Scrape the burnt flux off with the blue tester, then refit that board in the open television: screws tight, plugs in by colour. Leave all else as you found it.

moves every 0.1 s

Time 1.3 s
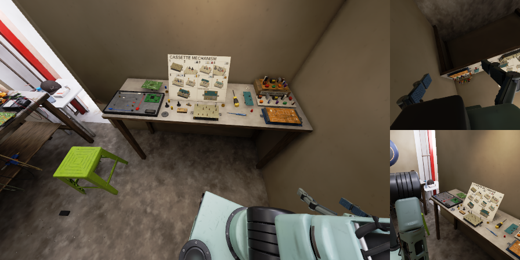C553 R616636271510568573402494520138e576508235

hold
B500501500
B501503502
B503507504
B505511505
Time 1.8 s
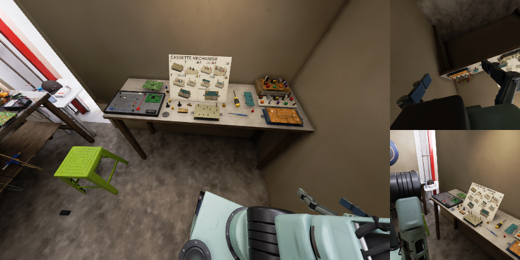C553 R616636271510568573402494520138e575508235

B506514506
B507517508
B509521510
B510524512
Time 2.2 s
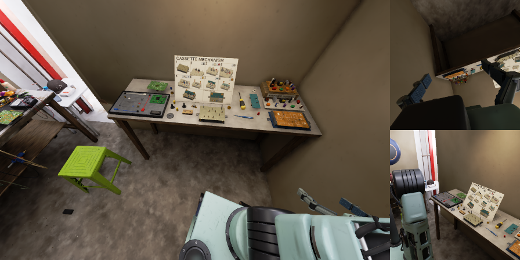C553 R616636271510568573402494520138e575508235

B511526513
B512529514
B513531514
B513533515
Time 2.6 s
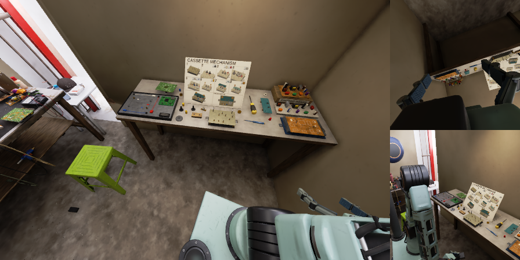C553 R616636271510568573402494520138e576508235

B514535517
B515536518
B515537518
B515538518
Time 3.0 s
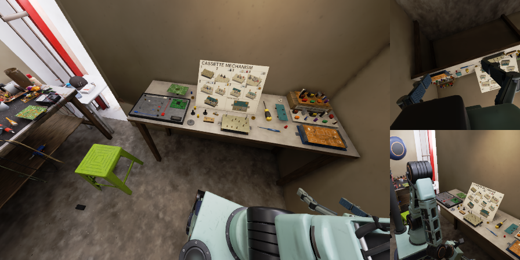C553 R616636271510568573402494520138e574508236

B516539519
B516539519
B516539518
B516539518
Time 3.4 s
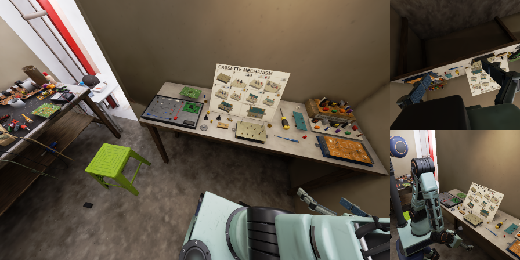C553 R616636271510568573402494520138e576508235

B515539519
B514537518
B514535517
B515534516
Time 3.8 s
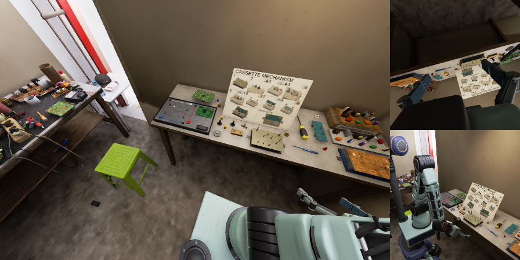C553 R616636271511568573402494520138e576508235

B514533516
B512531515
B511528513
B510525512
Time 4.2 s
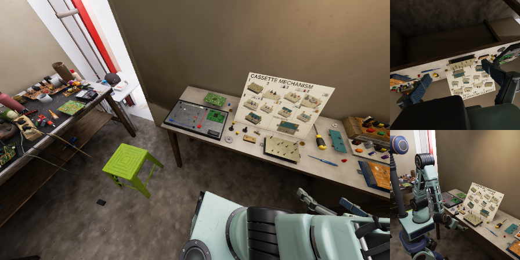C553 R616636271511568573402494520138e576508235

B509522511
B508519509
B507516507
B506513506
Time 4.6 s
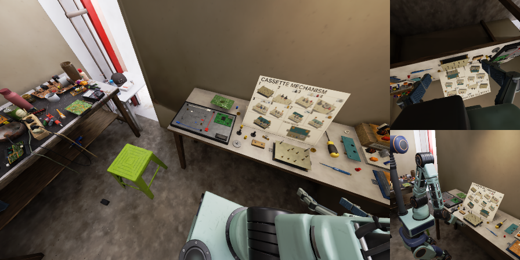C553 R616636271511568573402494520138e576508235

B504509505
B502505503
hold
hold
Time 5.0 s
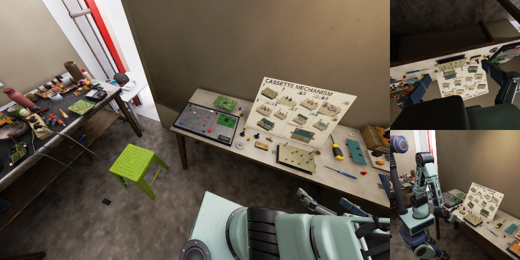C553 R616636271511568573402494520138e576508235

hold
R506500504498497498495
R514499508495493496485
R522499513492488494500
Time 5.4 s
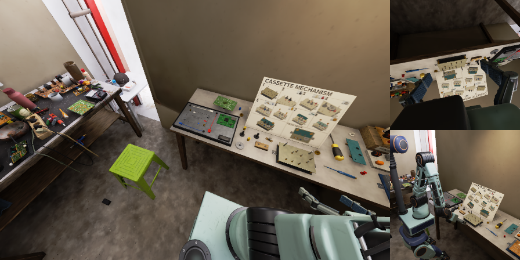C553 R619635273509570571401497515129e576508236

R529498517490484493480
R536498521487481491500
R541497523486479489477
R542497525486478488500
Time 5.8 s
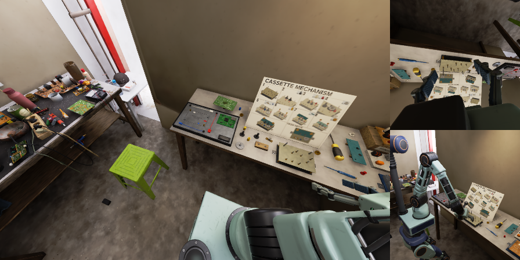C553 R634635281500581558402510486103e579509243

R543497525486477488477
R543497525487476490500
R542497525488475493477
R542498524489475495500
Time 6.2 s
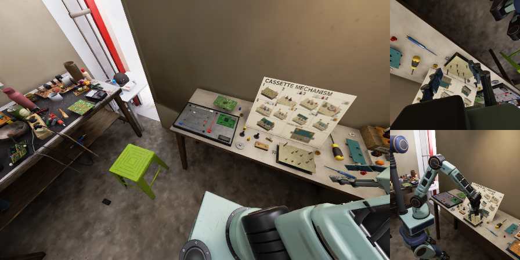C553 R652633292494592539416516448074e589515253

R542498524489474496479
R542498524489474496500
R540499523490476496487
R533508519492482496500
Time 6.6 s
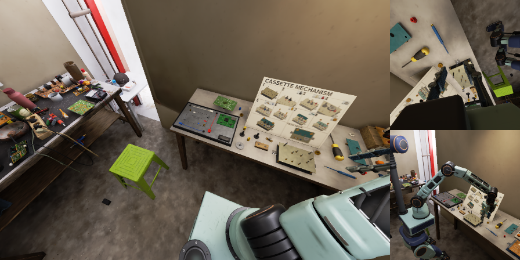C553 R670633302486597519443508418048e603529265

R524519515495488497500
R516527511
R511530510500498499500
R508528507
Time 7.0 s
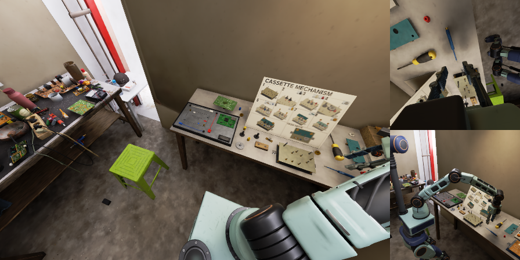C553 R678643308486598512453504412047e611541271

R506524506
R503514503
hold
R500499500
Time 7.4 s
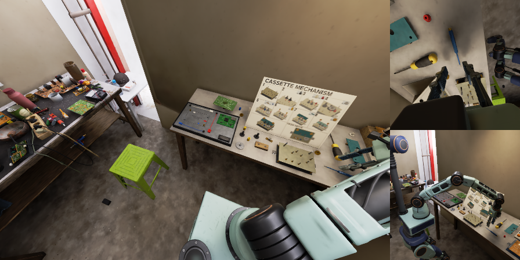C553 R679650309487598512453505412047e614545273

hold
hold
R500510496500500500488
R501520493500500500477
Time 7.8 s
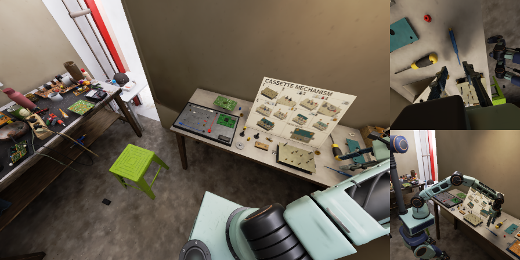C553 R679651309487598513453505412046e614545272

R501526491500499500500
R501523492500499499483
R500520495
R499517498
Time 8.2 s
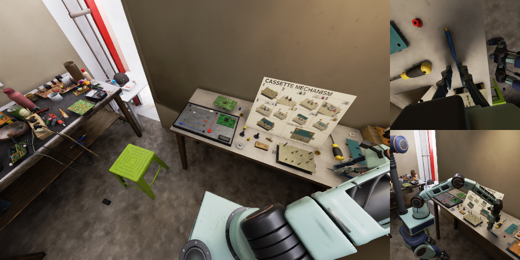C553 R680661305487598512454505411020e616549272

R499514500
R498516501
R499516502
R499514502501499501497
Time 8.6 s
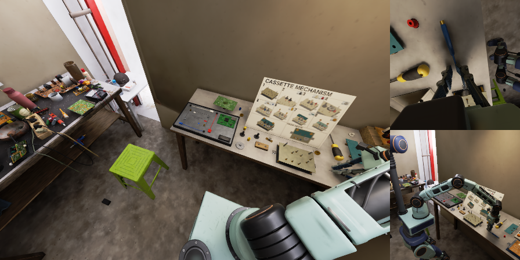C553 R680663305488599511454505412019e618550273

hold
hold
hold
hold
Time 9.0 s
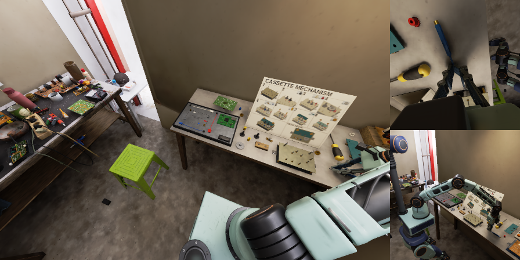C553 R680664306488598513454507411014e618550272

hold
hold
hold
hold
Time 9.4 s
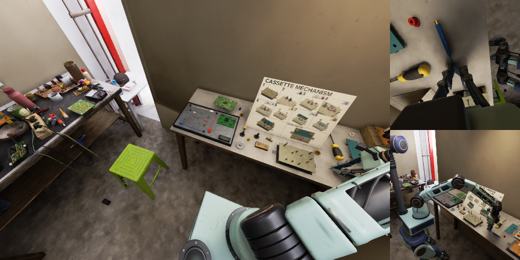C553 R680664306488598513454507411014e617550272

hold
R499494500499500501510
R500480500499500501511
R499469501
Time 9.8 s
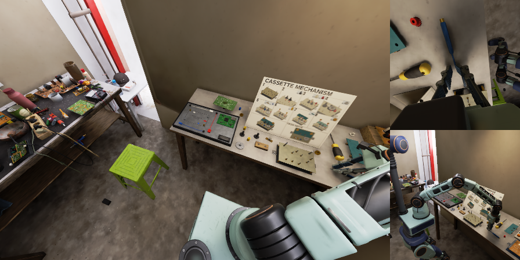C553 R679660306488598513454506411027e616548272

R498470501
R498482501500500501500
hold
hold
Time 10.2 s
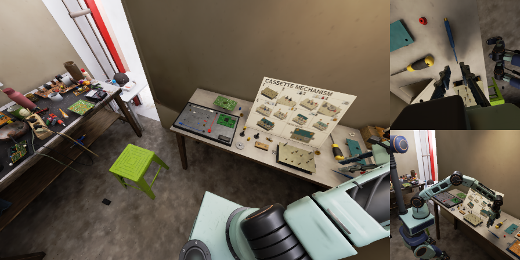C553 R679652306487598513454506411030e613544271

hold
hold
R504508496500500500496
R507517493500499500492
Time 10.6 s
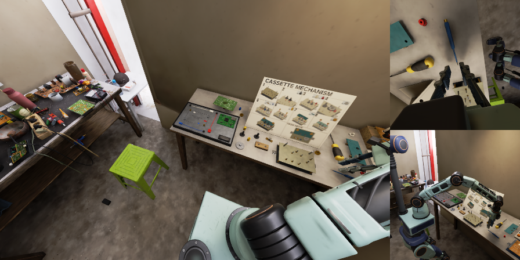C553 R680654305487598513454505411025e614545271

R509522490
R508521491
R506518493
R502515497500499500497
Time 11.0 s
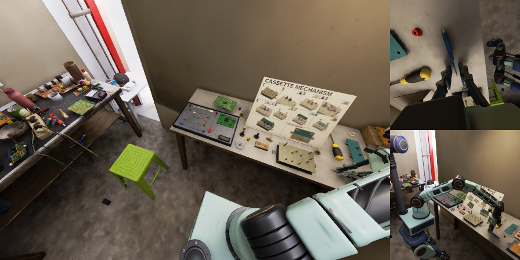C553 R682662302486598513455505411022e618552270

R500512500
R499511501
R499512501
hold
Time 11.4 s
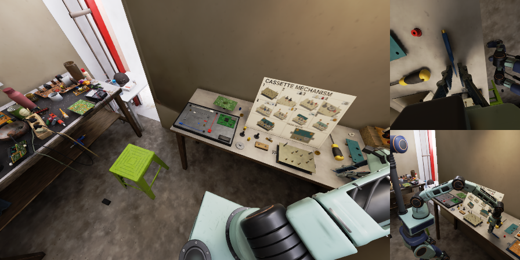C553 R683663302487598512456505410019e620553271

R499512501
hold
hold
R499514502e503504495
R498515502501501500481
